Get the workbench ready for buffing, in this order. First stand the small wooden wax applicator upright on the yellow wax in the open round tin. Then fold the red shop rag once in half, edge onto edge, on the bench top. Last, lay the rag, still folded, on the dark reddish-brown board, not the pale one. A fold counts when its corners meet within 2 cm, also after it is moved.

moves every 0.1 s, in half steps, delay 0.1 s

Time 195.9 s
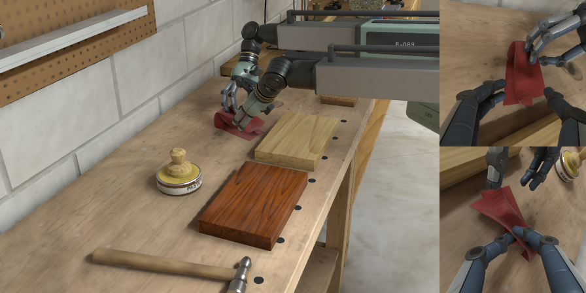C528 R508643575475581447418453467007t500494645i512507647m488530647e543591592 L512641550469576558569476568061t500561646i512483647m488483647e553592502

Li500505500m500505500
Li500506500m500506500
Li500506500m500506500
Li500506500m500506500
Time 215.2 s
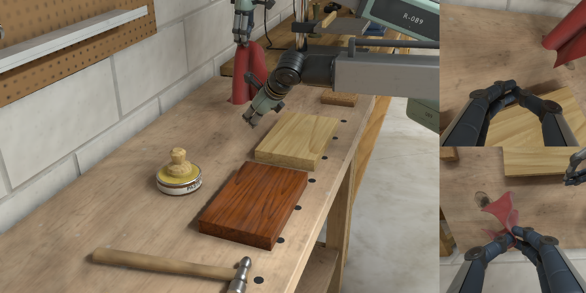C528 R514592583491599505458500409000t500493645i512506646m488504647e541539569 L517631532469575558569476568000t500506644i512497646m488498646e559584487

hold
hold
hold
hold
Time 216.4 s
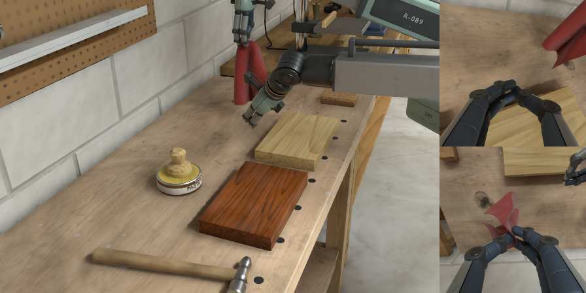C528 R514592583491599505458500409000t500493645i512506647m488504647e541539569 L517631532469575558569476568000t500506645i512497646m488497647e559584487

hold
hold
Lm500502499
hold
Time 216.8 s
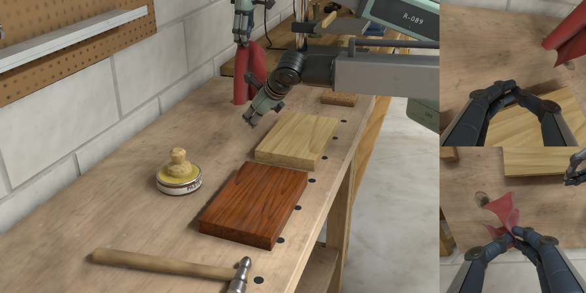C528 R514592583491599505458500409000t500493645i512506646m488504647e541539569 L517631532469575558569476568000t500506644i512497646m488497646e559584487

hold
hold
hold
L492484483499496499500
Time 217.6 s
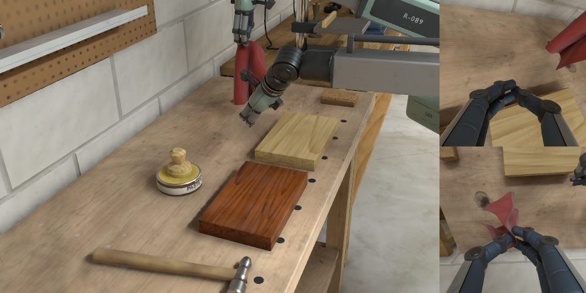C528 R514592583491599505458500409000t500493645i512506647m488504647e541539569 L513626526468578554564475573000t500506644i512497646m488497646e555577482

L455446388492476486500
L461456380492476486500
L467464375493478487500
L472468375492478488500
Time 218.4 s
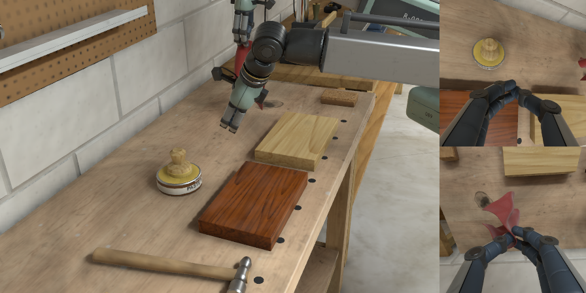C528 R514592583491599505458500409000t500493645i512506647m488504647e541539569 L501612484468587537537475590000t500506644i512497646m488497646e545561455

R512510524503488489500 L494468371493474487500
R517516536505484485500 L499466371493474487500
R519520540508482482500 L503468373492474486500
R513528531515482478500 L508466371493474487500
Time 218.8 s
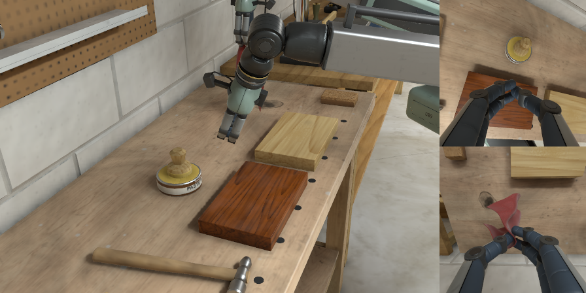C528 R516594588497600506464504407000t500493645i512506646m488504647e539541573 L500607462471591529521476595000t500506644i512497646m488497646e543555440

R505536514522482477500 L510466372493472487500
R495538489526488478500 L515466373493472487500
R488536470529494481500 L519466375492472486500
R484532460530498485500 L525464375492472486500
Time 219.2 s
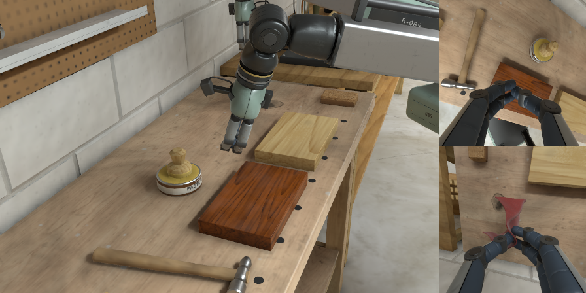C528 R517600590509598518475520405000t500493645i512506646m488504647e533547566 L502601440474594521503479598000t500506644i512497646m488497646e543548426

R483532456529498487500 L529464376495472486500
R481532454527500488500 L534462376495472486500
R481532457526500489500 L539462378495470486500
R483532459523500489500 L543462379495470486500
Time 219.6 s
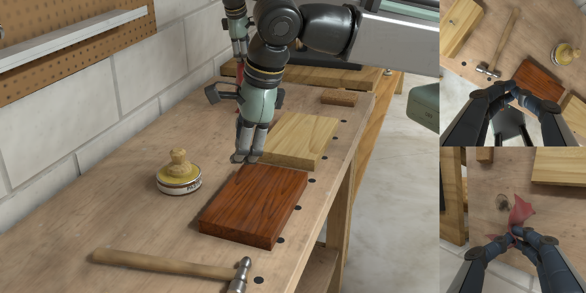C528 R514606583517592535478538410000t500493645i512506646m488504647e526555552 L508595418479597513485483597000t500506644i512497646m488497646e545542411

R483532461521500491500 L546460382495470486500
R484532463521500491500 L550462384495470486500
R485532464521500491500 L553460387495468486500
R485532464519500491500 L558458390495468486500
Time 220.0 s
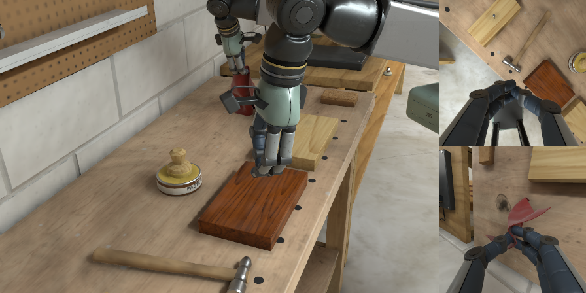C528 R511612577522586547480551416000t500493645i512506646m488504647e521564541 L516589397485599507466488593000t500506644i512497646m488497646e548535397

R485534464519500491500 L562458391495468486500
R487534466519500491500 L565456394495468486500
R487534466520500492500 L565458400496468487500
R487530469517500492500 L556464417497472489500
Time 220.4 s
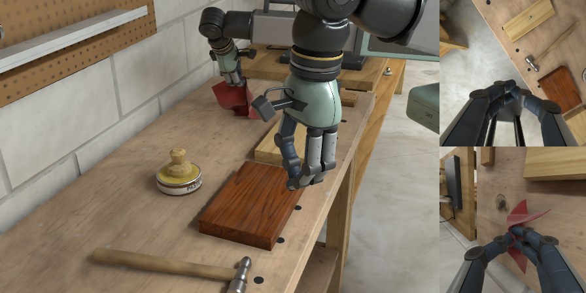C528 R508618571527578556483561423000t500493645i512506646m488504647e516573532 L526582378493600502448494585000t500506644i512497646m488497646e554529383

R488528473516500493500 L544472436497480491500
R492518480 L526484464499488493500
R496508490506500497500
R500500497
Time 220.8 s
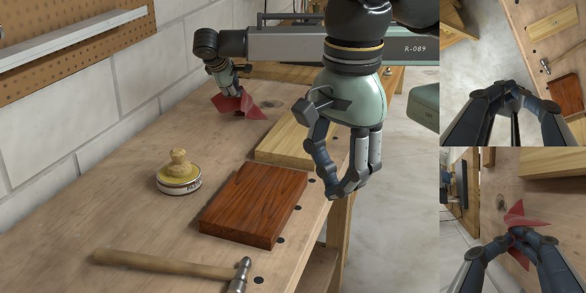C528 R506623567529572563486568428000t500493645i512506646m488504647e513579526 L534578368497600501438498578000t500506644i512497646m488497646e556526377

hold
hold
hold
hold
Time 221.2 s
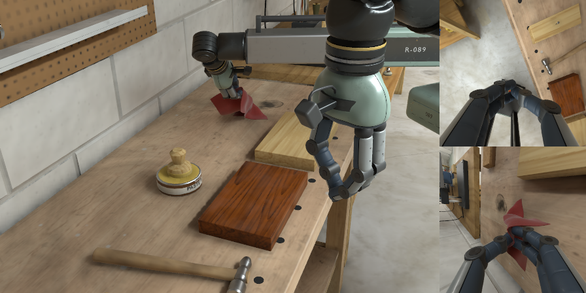C528 R506623567530572563486569429000t500493645i512506646m488504647e513579526 L534578368498600501437498578000t500506644i512497646m488497646e556526377

R501498501 L501500501
hold
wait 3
R501488501496500504500 L491506514501508504500
R503478503491502508500 L481514532504516507500t500505500i500495500m500495500
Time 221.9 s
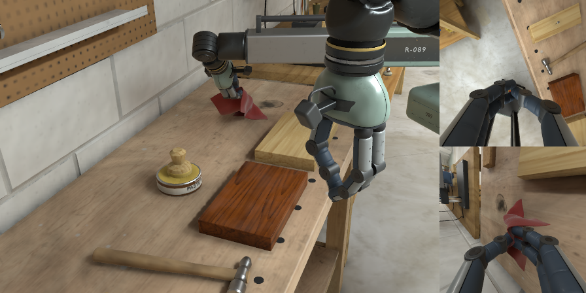C528 R507623567530572563486569429000t500493645i512506646m488504647e514579526 L534578368498600501438498578000t500506644i512497646m488497646e556526377

R504464504483502514500 L466526557508526512500t500517501i500482501m500482501
R506456506475504518500 L456534572511534514500t500521501i500475500m500476500
R507446507470504523500 L451538585511538517500t500524501m500479500
R508438509465506527500 L451538591511540520500i500483500m500483500
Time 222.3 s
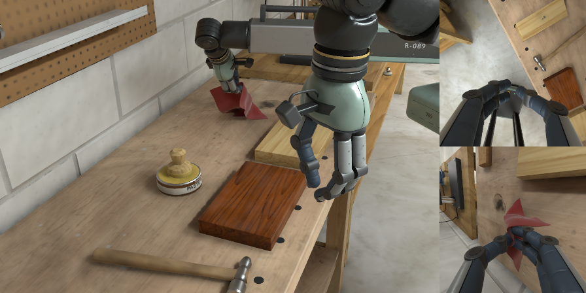C528 R507617567524580554480559422000t500493645i512506646m488504647e518568532 L527583378492599506451491587024t500522645i512480647m488481647e554531384

R510432510464506529500 L452536595511540520500i500490500
R508430509464506529500 L455536598514540520500
R508430509464506529500 L458534601514540520500m500497500
R507428507462508527500 L462534602514538523500
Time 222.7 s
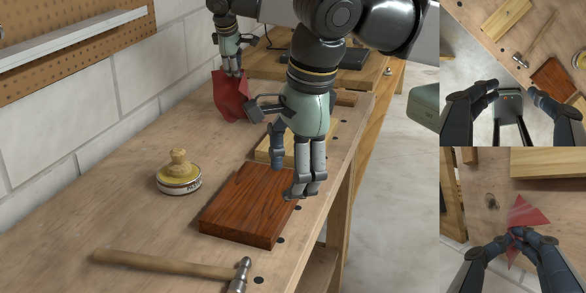C528 R508606568511593535468537412000t500493645i512506646m488504647e526552543 L519589395483597516475480595049t500534646i512468647m488468647e552538393

R507426507461508526500 L465532605514538523500
R508422506461506526500 L467530608514538523500
R508420503460506524500 L470530611514538523500
R507418502460506524500 L472526612513536526500
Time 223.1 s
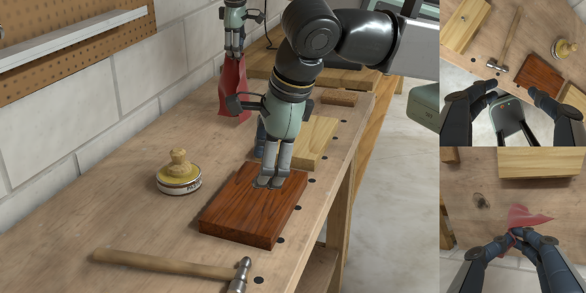C528 R509594569496599512461510409000t500493645i512506646m488504647e535539555 L512595414476593528501471596050t500534646i512467647m488467647e551546403

R506418500458506523500 L474526615515536527500
R506418500460506522500 L479524617515534527500
R506424500463506519500 L484522620515534527500
R506432500467506518500 L487520623515534527500
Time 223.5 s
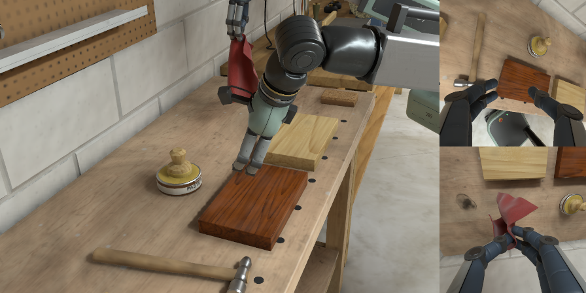C528 R509580569483598488458482411000t500493645i512506646m488504647e541528567 L508600435469586542526466590050t500534646i512467647m488467647e551554414

R506446500474504513500 L491518624516532529500
R504462499481504509500 L495518626518532530500
R503478500490502507500 L501516629518530530500
R501490499 L504514629519530532500
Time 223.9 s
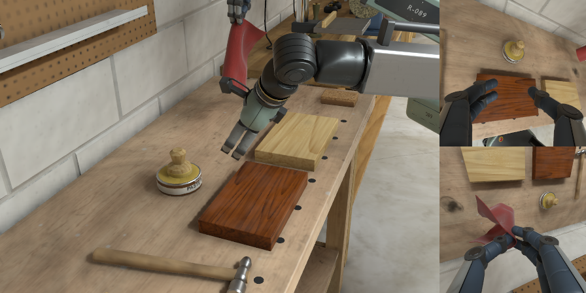C528 R510571569475593475458466416000t500493645i512506646m488504647e545524573 L506603457465575556549464579050t500534646i512467647m488467647e552562426

R501496499499500501500 L508512630519528532500
L514512631519526534500
L519510631519524534500
L523510629519520534500
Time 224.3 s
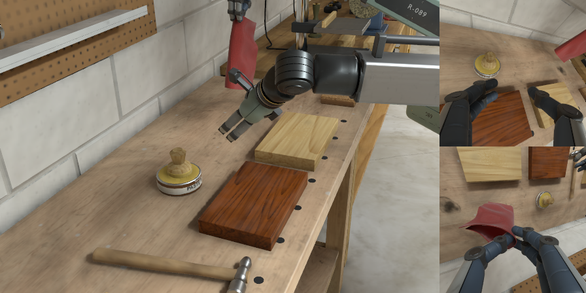C528 R510570569474593473458464417000t500493645i512506646m488504647e546524573 L507605481462561569568468566050t500534646i512467647m488467647e556571439

L528508628519518534500
L533510628519516534500
L539510626519514534500
L546514624519510534500
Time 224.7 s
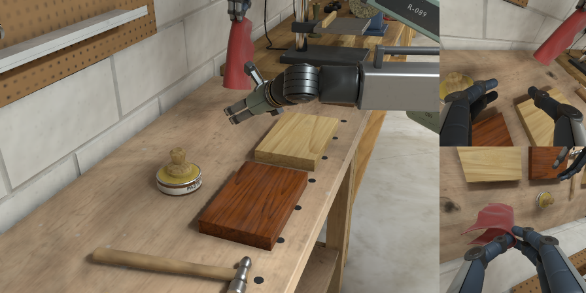C528 R510571569474593473458464417000t500493645i512506646m488504647e546524573 L512607504459545580581477554050t500534646i512467647m488467647e562581453

L552518622519506534500
L559522618516502534500
L565528612512498533500
L569534602509496530500
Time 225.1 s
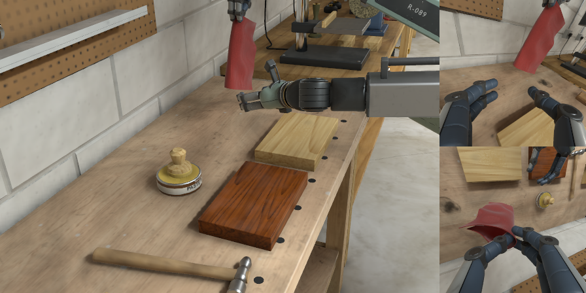C528 R510571569474593473458464417000t500493645i512506646m488504647e546524573 L521610525455527585586489550050t500534646i512467647m488467647e574592468

L564536582506494524500
L551532557504494516500
L532520531501496510500
hold
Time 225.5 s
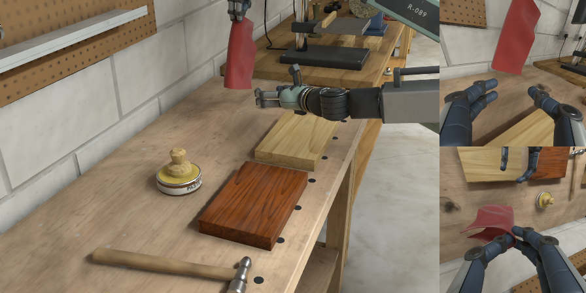C528 R510571569474593473458464417000t500493645i512506646m488504647e546524573 L531616539449518584585499552050t500534646i512467647m488467647e585600478

hold
L500498500500500500500
hold
hold
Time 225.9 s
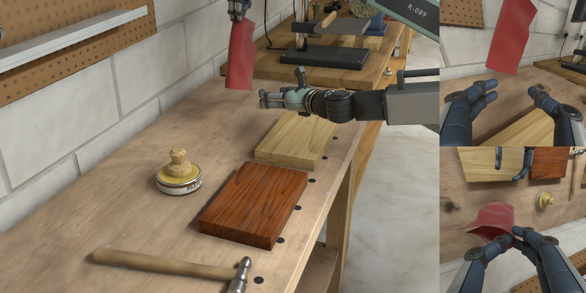C528 R510571569474593473458464417000t500493645i512506646m488504647e546524573 L532617540448517584585500553050t500534646i512467647m488467647e586601479

hold
hold
R499498496 L500496497
hold
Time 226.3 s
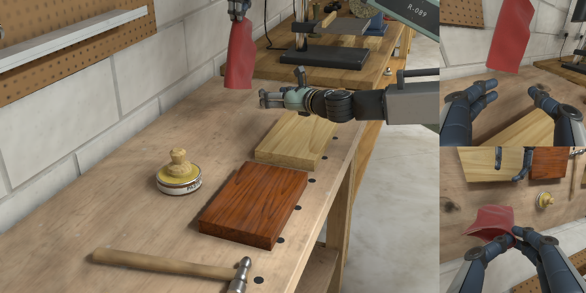C528 R510571569474593473458464417000t500493645i512506646m488504647e546524573 L532617541448517584585500553050t500534646i512467647m488467647e586601479

L502496496
hold
L500496497
hold
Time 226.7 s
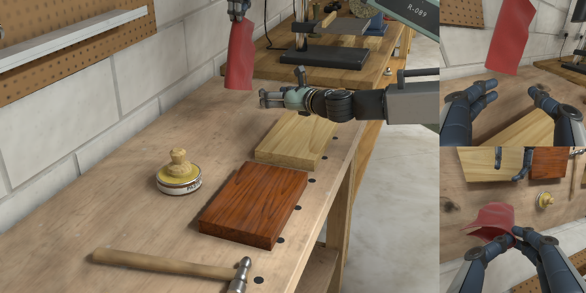C528 R510571568474593473458464417000t500493645i512506646m488504647e545524573 L532616540448517584585500553050t500534646i512467647m488467647e586601478

hold
hold
hold
hold
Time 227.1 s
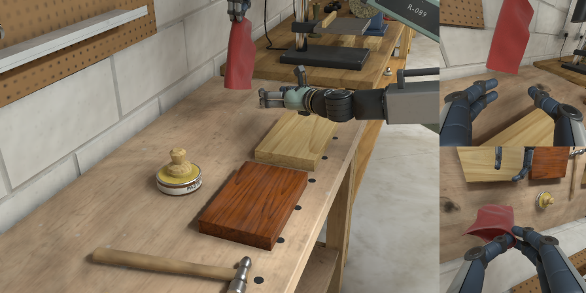C528 R510571568474593473458464417000t500493645i512506646m488504647e545524573 L532616540448517584585500553050t500534646i512467647m488467647e586600478

R502498496500506500500 Lt500495500i500505500m500505500
R502498496500512500500
R502498496500520500500 Lt500495500i500505500m500505500
R500496497500528500500 Lt500497499m500503499
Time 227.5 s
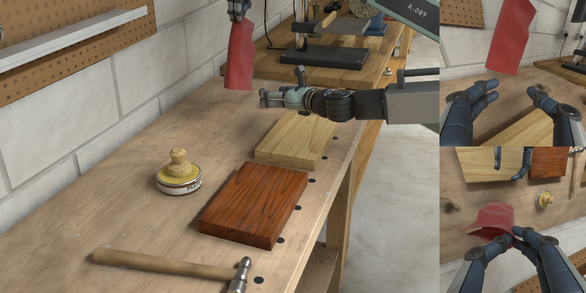C528 R510571568473593474454464419000t500493645i512506646m488504647e546524572 L532616540448517584585500553042t500530646i512471647m488471647e586600478

R500496497500536500500 Lt500489497i500508498m500509498
R502498496500540500500 Lt500495499i500503499m500504499
R502498496501544501500 Lt500490497i500508498m500508498
R502498496501544501500 Lt500504501i500498501m500497501
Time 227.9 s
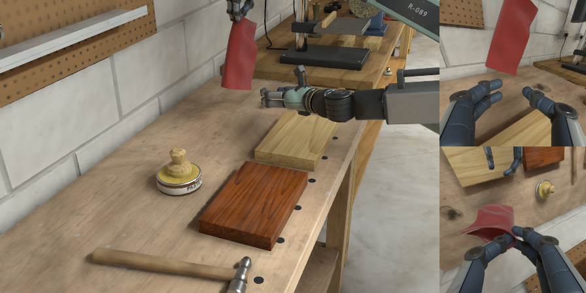C528 R510571568468593481438464430000t500493645i512506646m488503646e549525568 L532616540448517584585500553029t500523644i512476646m488477646e586600478

R502496496501546501500
R502498496500546500500
R502498496500546500500 Lt500503501
R502498496500544500500
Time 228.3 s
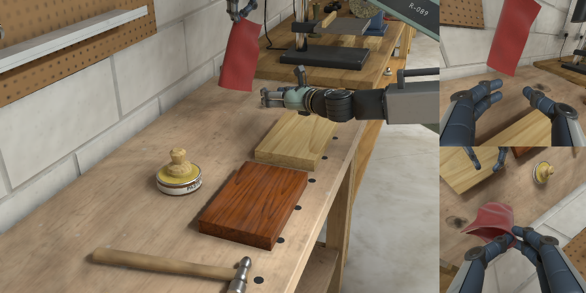C528 R510571568464593491421464450000t500493645i512506646m488503646e552525563 L532616540448517584585500553034t500526645i512475646m488475646e586600478

R502496496500544500500
R502498496500544500500
R500498497501546499500
R499498496501546499500
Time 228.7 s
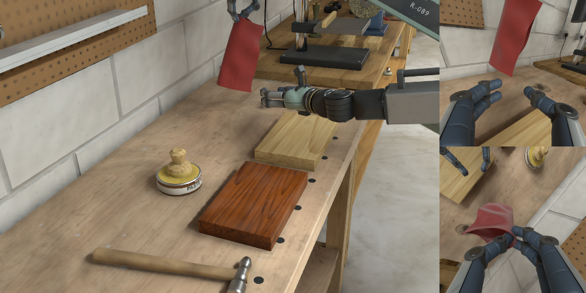C528 R510571568463593500411464472000t500493645i512506646m488503646e553525558 L532616540448517584585500553036t500527645i512475646m488474646e586600478

R499498496500546500500 L493498501500498500500
R500498494500544500500 L484498507500496500500
R502498496501544501500 L477498511500494500500
R500496497501544501500 L476498512500494500500
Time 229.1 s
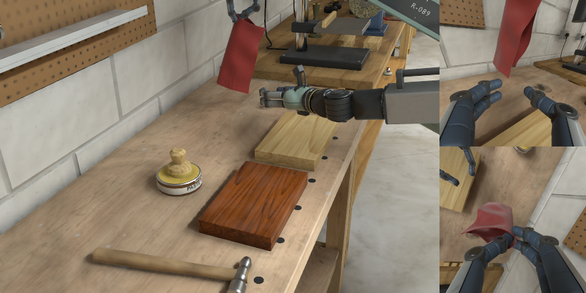C528 R510571568465593510406465498000t500493645i512506646m488503646e552525552 L530616541447518583584500554036t500527645i512475646m488474646e584600480

R500496497500546500500 L476498512500494500500
R499498496500546500500 L476498512500494500500
R499498496500544500500 L476498512500494500500
R499498496500544500500 L474498511500494500500
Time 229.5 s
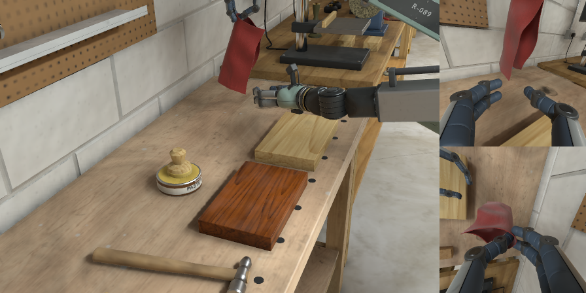C528 R510571568469593520410464523000t500493645i512506646m488503646e550525548 L526616543444518581582500557036t500527645i512475646m488474646e581601483

R500498497500540500500 L474498511500494500500
R500498497501536499500 L474498511500494500500
R500498497501526499500 L476498512500494500500
R500498497500520500500 L477498511501494501500
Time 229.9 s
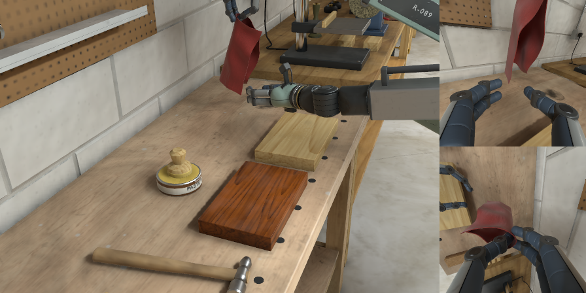C528 R510571568474593527417465544000t500493645i512506646m488503646e546525544 L521616546441518579580500560036t500527645i512475646m488474646e578601486

R500498497 L486496508
hold
hold
L500498497
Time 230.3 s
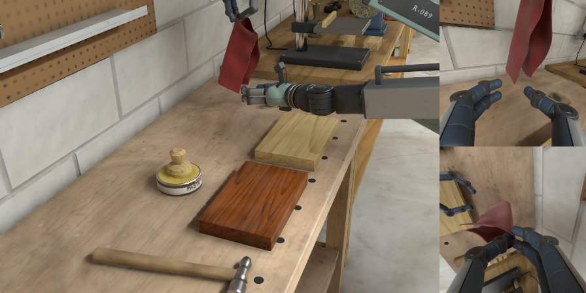C528 R510571568476593528420464549000t500493645i512506646m488503646e546525544 L518616547439517578579500561036t500527645i512475646m488474646e577601488

hold
hold
hold
hold
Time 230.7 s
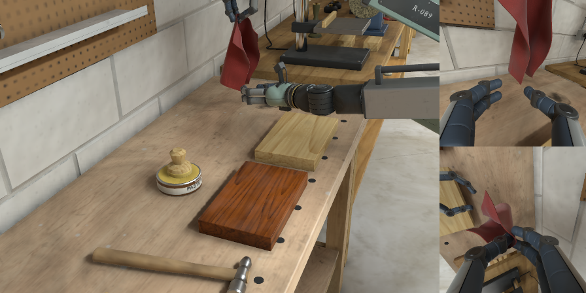C528 R510571568476593528420464549000t500493645i512506646m488503646e546525544 L518616547439517578579500561036t500527645i512475646m488474646e577601488

hold
hold
hold
hold
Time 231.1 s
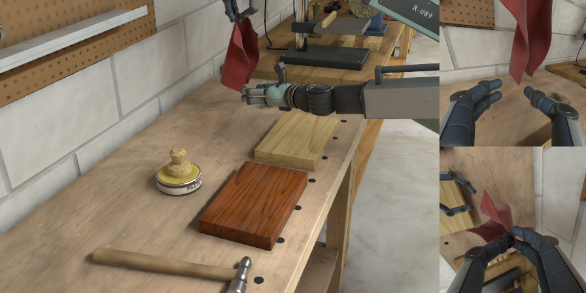C528 R510571568476593528420464549000t500493645i512506646m488503646e546525544 L518616547439517578579501561036t500527645i512475646m488474646e577601488

hold
hold
hold
hold
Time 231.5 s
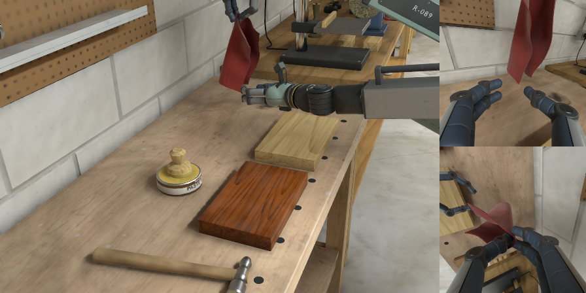C528 R510571568476593528420464549000t500493645i512506646m488503646e546525544 L518616547439517578579501561036t500527645i512475646m488474646e577601488

hold
hold
hold
hold
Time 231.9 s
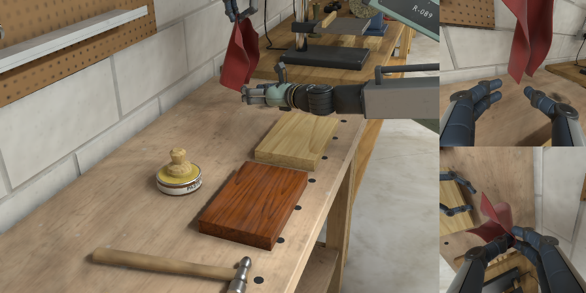C528 R510571568476593528420464549000t500493645i512506646m488503646e546525544 L518616547439517578579501561036t500527645i512475646m488474646e577601488

hold
hold
hold
hold
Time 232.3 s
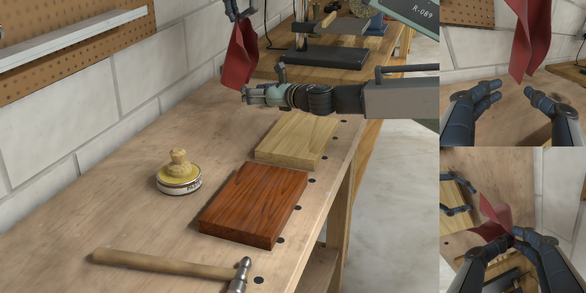C528 R510571568476593528420464549000t500493645i512506646m488503646e546525544 L518616547439517578579501561036t500527645i512475646m488474646e577601488

hold
hold
hold
hold
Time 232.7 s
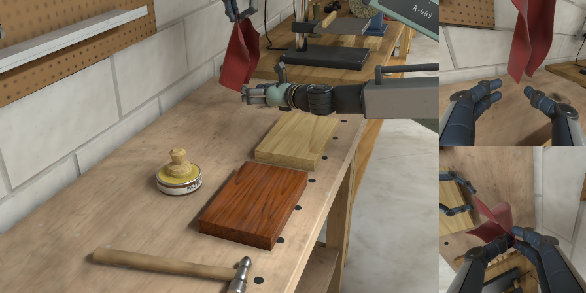C528 R510571568476593528420464549000t500493645i512506646m488503646e546525544 L518616547439517578579501561036t500527645i512475646m488474646e577601488

L501498516500498500500t500496500i500504500m500505500
L500500535500494500500
L500500552500492500500t500496500i500504500
L498502557501492499500t500494499i500505499m500504499
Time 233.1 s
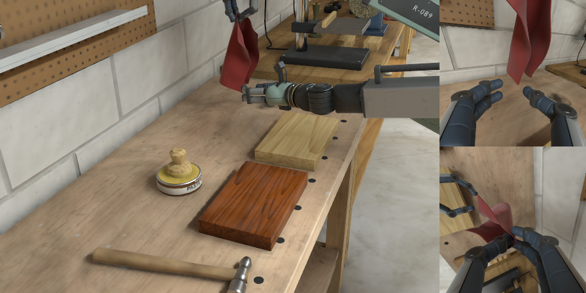C528 R510571568476593528420464549000t500493645i512506646m488503646e546525544 L518616551438517577578501563029t500524645i512477646m488478646e578601493

L496500554501492499500t500500501i500501500m500501500
L490500548500494500500t500493498i500506499m500506499
L484500535t500501501i500499501m500499501
L478500523500498500500
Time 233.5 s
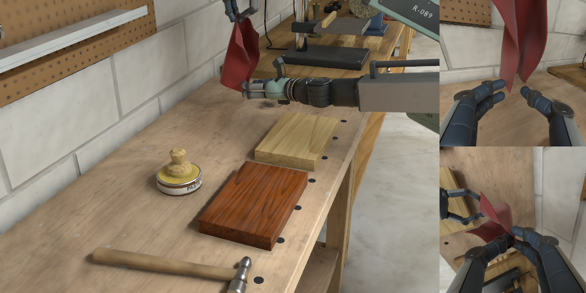C528 R510571568476593528420464549000t500493645i512506646m488503646e546525544 L517617560435517574575500566021t500520645i512481646m488481646e577602502

L473500512t500503501
L473500506
L472500505
L473498504
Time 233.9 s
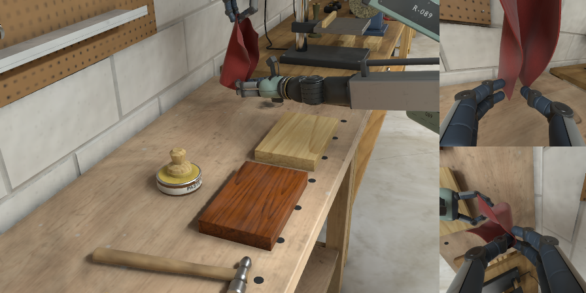C528 R510571568476593528420464549000t500493645i512506646m488503646e546525544 L513617563434517573575500567025t500522646i512479647m488479647e573602504

L482498501
L492498500
L499498499
hold
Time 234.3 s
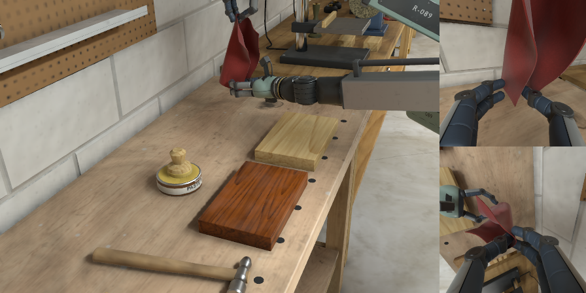C528 R510571568476593528420464549000t500493645i512506646m488503646e546525544 L509617563434517573575500567026t500522646i512479647m488479647e570602505

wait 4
Lt500495500i500506500m500506500
hold
Lt500495500m500506500
Lt500495500i500506500m500506500
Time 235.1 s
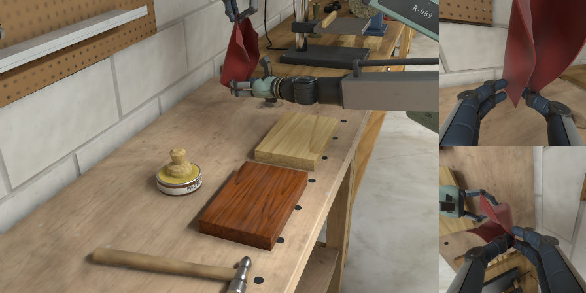C528 R510571568476593528420464549000t500493645i512506646m488503646e546525544 L509617563434517573575500567016t500517646i512484647m488484647e570602505

Lt500495500i500506500m500506500
Lt500495500i500506500m500506500
Lt500495500i500506500m500506500
Lt500495500i500506500m500506500
